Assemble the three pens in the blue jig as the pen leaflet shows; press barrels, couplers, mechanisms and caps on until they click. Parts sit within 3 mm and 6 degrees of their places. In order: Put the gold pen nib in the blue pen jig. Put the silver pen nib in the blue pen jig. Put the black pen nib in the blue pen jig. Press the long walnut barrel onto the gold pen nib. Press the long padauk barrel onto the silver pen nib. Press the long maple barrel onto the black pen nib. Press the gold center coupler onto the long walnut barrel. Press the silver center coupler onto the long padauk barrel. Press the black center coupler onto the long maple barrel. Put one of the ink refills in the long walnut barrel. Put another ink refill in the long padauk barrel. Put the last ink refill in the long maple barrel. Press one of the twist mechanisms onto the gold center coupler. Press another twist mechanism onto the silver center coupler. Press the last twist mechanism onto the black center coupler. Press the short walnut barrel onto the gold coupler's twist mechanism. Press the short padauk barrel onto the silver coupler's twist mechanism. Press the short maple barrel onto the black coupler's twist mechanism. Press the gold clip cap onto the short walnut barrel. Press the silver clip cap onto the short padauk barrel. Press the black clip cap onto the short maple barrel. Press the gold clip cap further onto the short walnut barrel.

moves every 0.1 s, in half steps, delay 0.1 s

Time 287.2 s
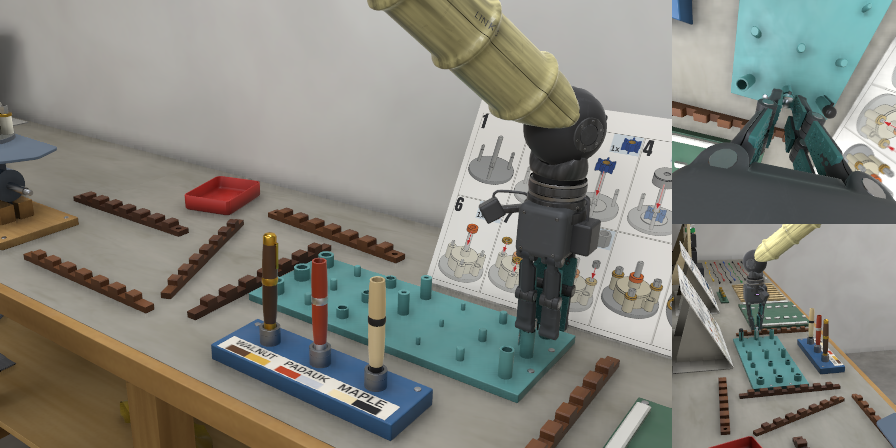C521 R559606454499600500561501579015e468481416

R498464502
R496458500500498500500
R490458499500484500500
R478462499500464500500
R460462498500440500500
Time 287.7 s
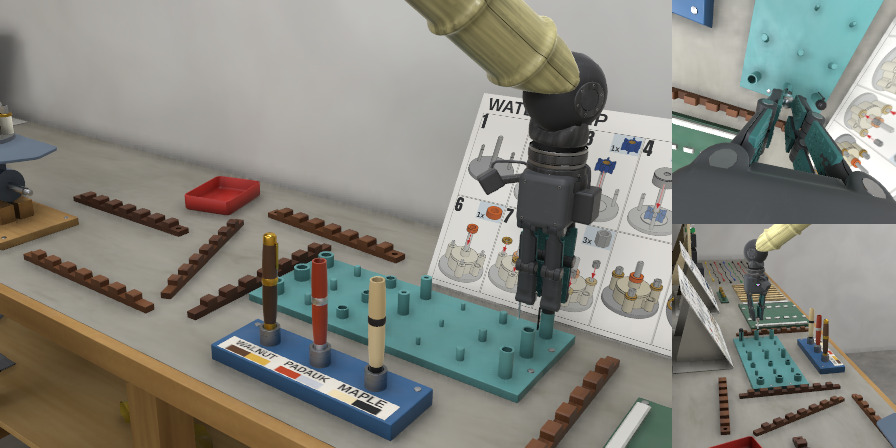C521 R558597454500600500554500584015e465475414

R444462497500420500500
R430462496500410502500
R422464495500404502500
R418468495500402502500
R418470495500402502500e490444434
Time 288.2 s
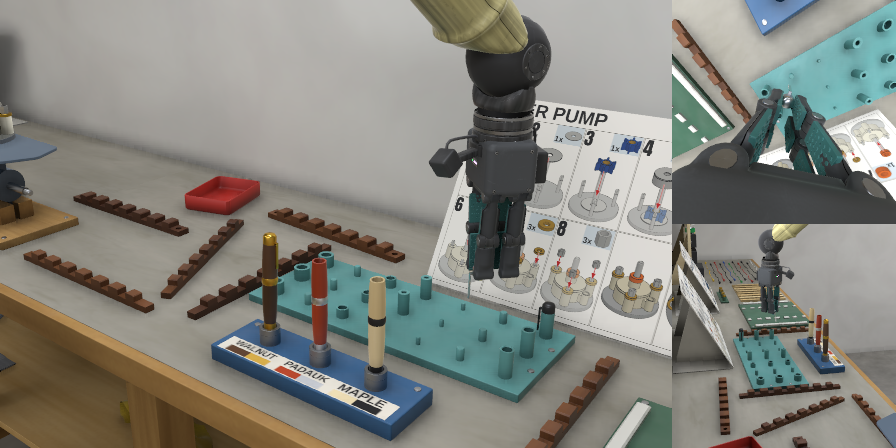C521 R540587453501600500478500598015e461457403

R418470497500400500500e492450430
R418470497500400500500e492456430
R416472497498402502500e494462432
R416472495498402502500
R418472495500402502500
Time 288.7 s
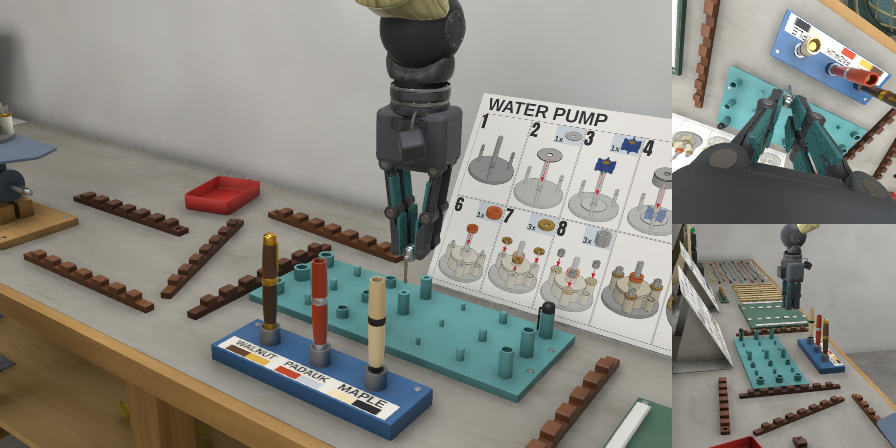C521 R518579452501600500409501540015e457444385

R418472495500400502500
R424474497500400500500
R432478496498402500500
R442486498498412502500
R450492499500422502500
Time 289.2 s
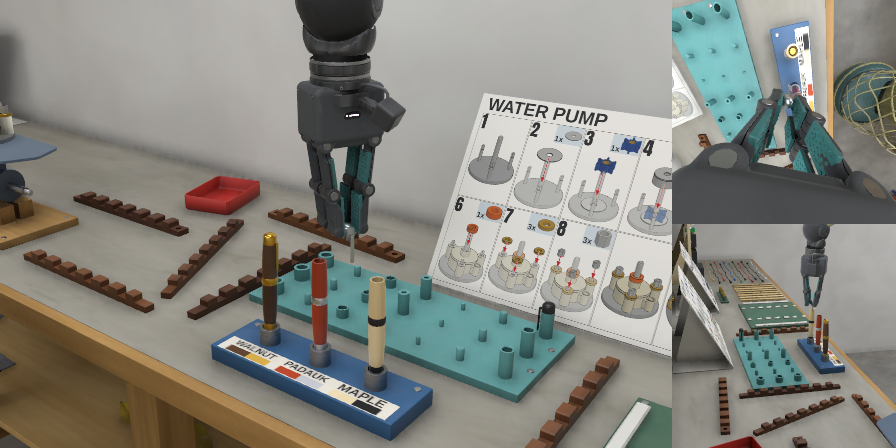C521 R498573450501600500413501451015e457438368

R462500498500442502500
R472506498500462500500
R484518501500482500500
R494530500e514514507
R500526500e512514507
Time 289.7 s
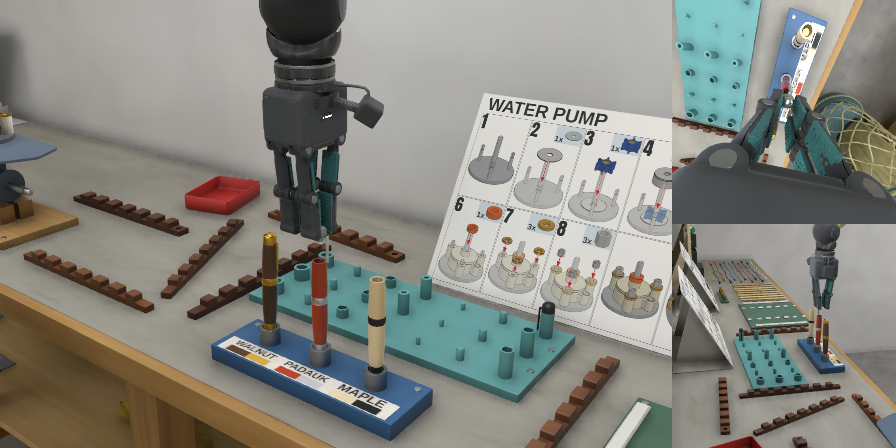C521 R490575450501600501439501421015e461440361

R500514500
R498504500
hold
hold
hold
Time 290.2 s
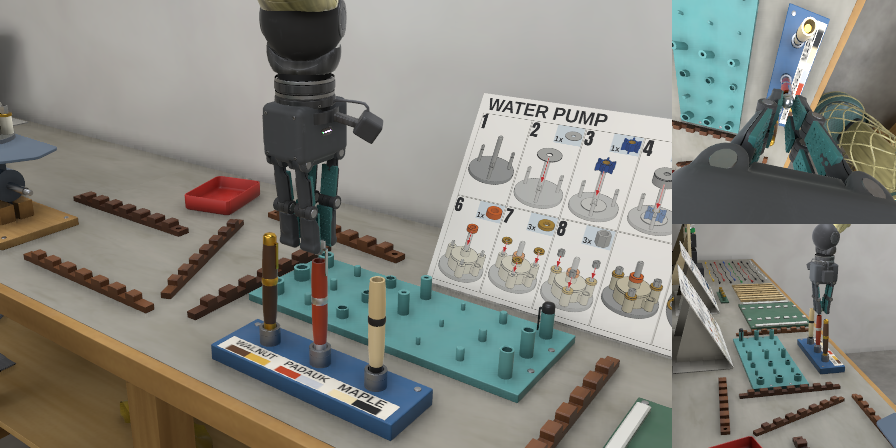C521 R490578450501600501438501421015e462442363

hold
R500500500
hold
hold
R498504500
R498508502
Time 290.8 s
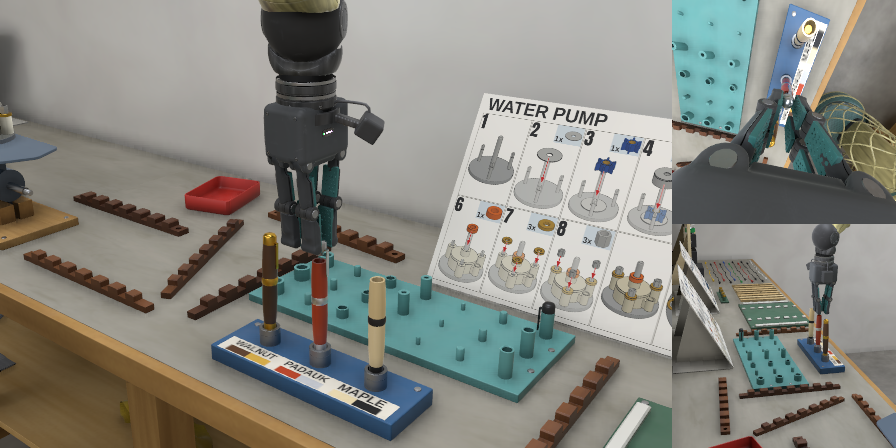C521 R490578450501600501438501421015e463442363

R498510502
R500512500
R500514500
R500514500
R500512500500500502500
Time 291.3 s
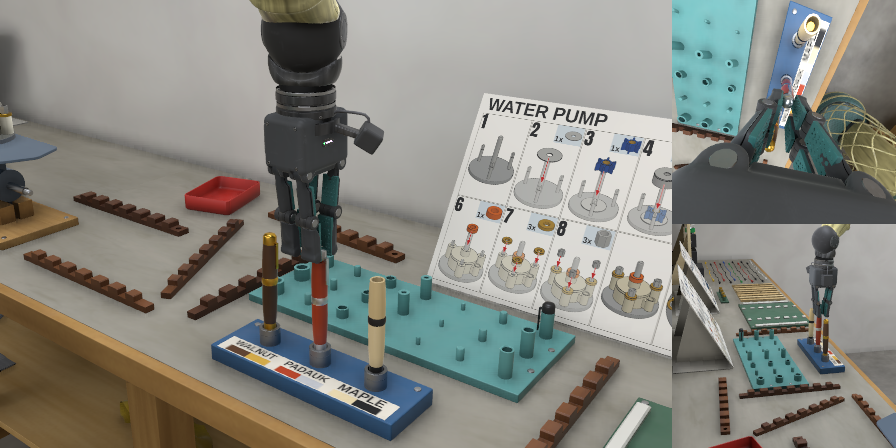C521 R490581450501600501438501421015e463443364

R500516498
R500518498
R500520496500500504500
hold
hold
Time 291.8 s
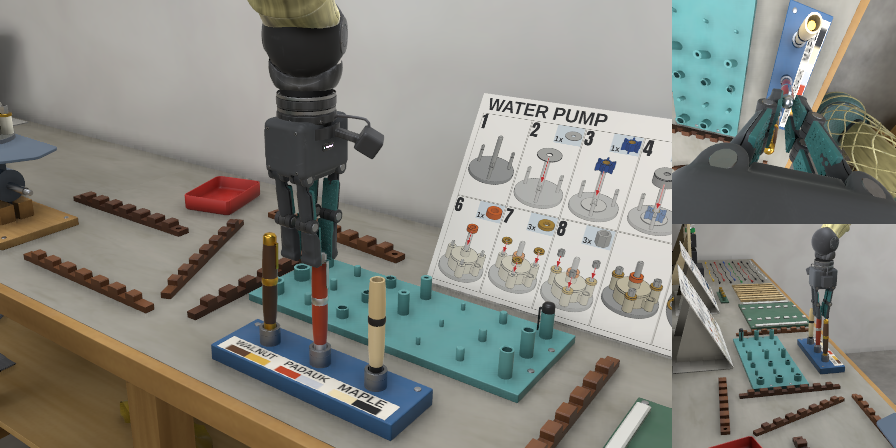C521 R490582450500600501438501421015e464444365

hold
hold
R498508502498500500500
R498502504496500498500
R498498504496500498500
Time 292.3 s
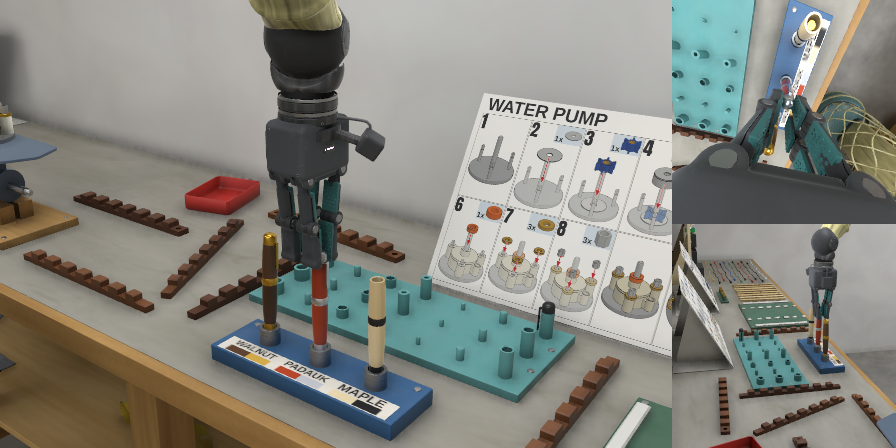C521 R490582450500600500438500421015e464444365

R498498504
R498500502498500500500
R498502500
R500502498502500500500
R500502496506500500510
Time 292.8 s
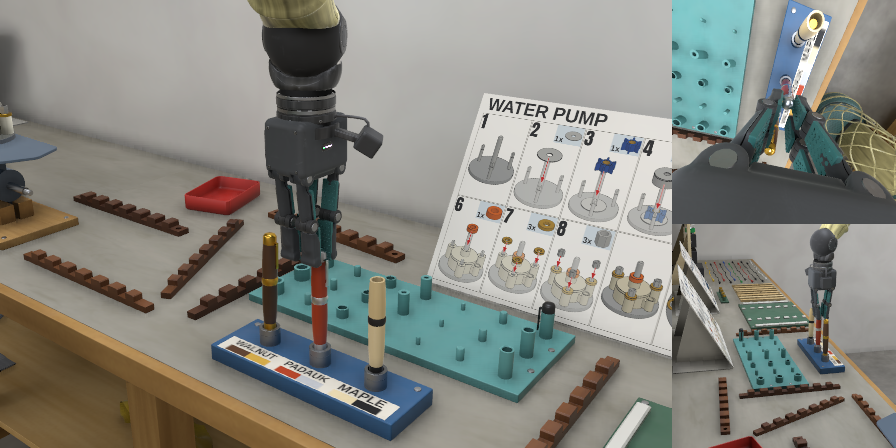C521 R490582451500600498438498421015e463444368

R500504496504500502503
R500504496
R500500500
hold
R498494500
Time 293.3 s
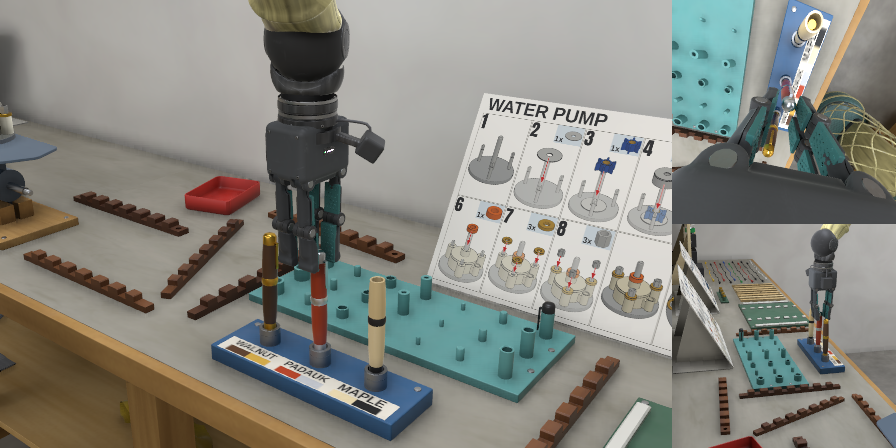C521 R490583450500600500438500421025e464444365

R500494500
R500494500
R500492500
R500482500
R502470502500500498514
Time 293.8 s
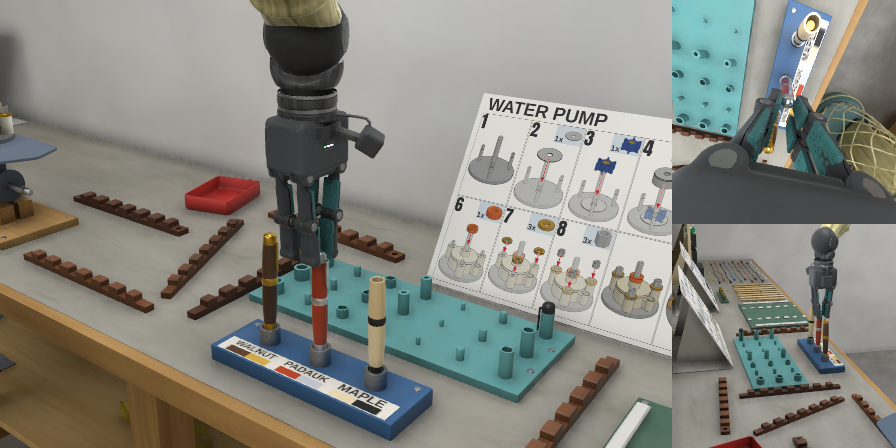C521 R490582450500600500438500421018e464444365

R510470503
R520478507
R543492513
R565506518
R581520521
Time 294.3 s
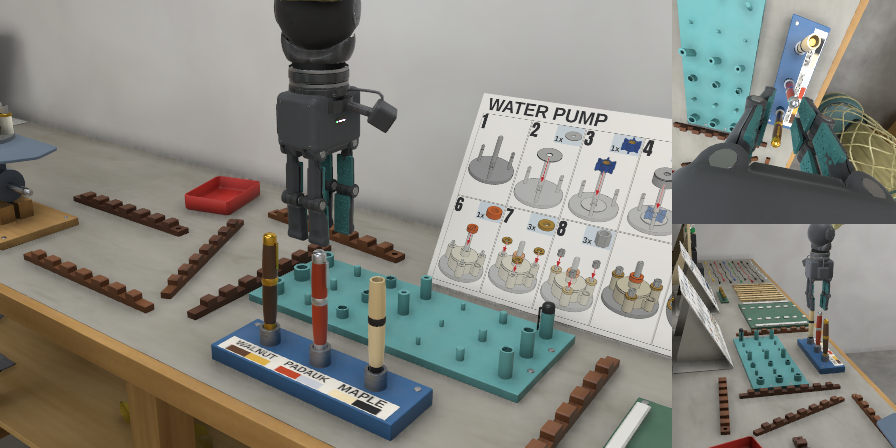C521 R495575452501600500438501421032e463443363

R590526527e545556517
R594532526e545562523
R596536526
R596536526
R594534526
